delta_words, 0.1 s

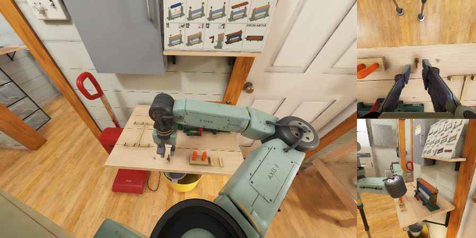R -48 469 284, 0 100 0, -99 0 12, 28. Base. Head 21 43. Camera 539, 0 69 73, 100 0 0

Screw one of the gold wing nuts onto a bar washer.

R left 1 down 2 near 2 ccw 1 B500500500 E499499
